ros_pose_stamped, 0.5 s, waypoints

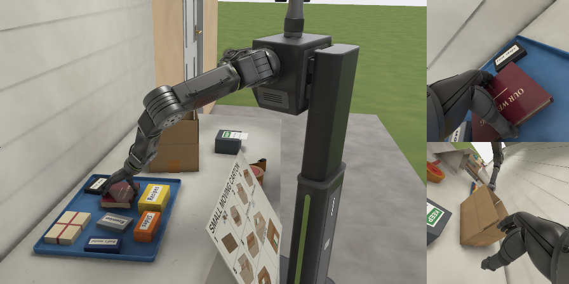R 559 -231 245, 14 35 -93, -11 94 33, 70, tips 13 -2 104, 17 80 105, 4 81 105, -10 82 102, -23 82 89. L 452 451 29, 0 0 -100, -83 -56 0, 81, tips 14 15 100, 18 -98 99, 3 -97 102, -11 -97 98, -23 -88 85. Base. Camera -515 1209 746, 55 -74 -40, -80 -60 1
right_pose: {position: {x: 0.5590, y: -0.2308, z: 0.2454}, orientation: {x: -0.042, y: 0.981, z: 0.173, w: 0.079}}
right_gripper: {position: 0.0698}
right_thumb: {thumb_x: 0.0125, thumb_y: -0.0020, thumb_z: 0.1042}
right_index: {index_x: 0.0174, index_y: 0.0801, index_z: 0.1053}
right_middle: {middle_x: 0.0036, middle_y: 0.0806, middle_z: 0.1051}
right_ring: {ring_x: -0.0100, ring_y: 0.0815, ring_z: 0.1021}
right_little: {little_x: -0.0231, little_y: 0.0815, little_z: 0.0891}
left_pose: {position: {x: 0.4517, y: 0.4515, z: 0.0287}, orientation: {x: -0.882, y: 0.472, z: 0.000, w: 0.001}}
left_gripper: {position: 0.0806}
left_thumb: {thumb_x: 0.0140, thumb_y: 0.0153, thumb_z: 0.1003}
left_index: {index_x: 0.0178, index_y: -0.0980, index_z: 0.0987}
left_middle: {middle_x: 0.0032, middle_y: -0.0969, middle_z: 0.1016}
left_ring: {ring_x: -0.0108, ring_y: -0.0975, ring_z: 0.0979}
left_little: {little_x: -0.0231, little_y: -0.0884, little_z: 0.0848}
base: {forward: 0.0000, left: 0.0000, turn_left: 0.000}

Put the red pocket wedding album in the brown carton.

right_pose: {position: {x: 0.5579, y: -0.2312, z: 0.2460}, orientation: {x: -0.042, y: 0.981, z: 0.174, w: 0.079}}
right_thumb: {thumb_x: 0.0124, thumb_y: -0.0023, thumb_z: 0.1039}
right_middle: {middle_x: 0.0036, middle_y: 0.0804, middle_z: 0.1051}
right_ring: {ring_x: -0.0105, ring_y: 0.0821, ring_z: 0.1023}
right_little: {little_x: -0.0234, little_y: 0.0822, little_z: 0.0887}
left_pose: {position: {x: 0.4909, y: 0.4601, z: 0.1323}, orientation: {x: -0.780, y: 0.626, z: 0.003, w: -0.006}}
left_thumb: {thumb_x: 0.0116, thumb_y: -0.0202, thumb_z: 0.1047}
left_index: {index_x: 0.0176, index_y: -0.0782, index_z: 0.1048}
left_middle: {middle_x: 0.0034, middle_y: -0.0818, middle_z: 0.1044}
left_ring: {ring_x: -0.0098, ring_y: -0.0915, ring_z: 0.0999}
left_little: {little_x: -0.0232, little_y: -0.0882, little_z: 0.0848}
base: {forward: 0.0001, left: 0.0000, turn_left: 0.000}
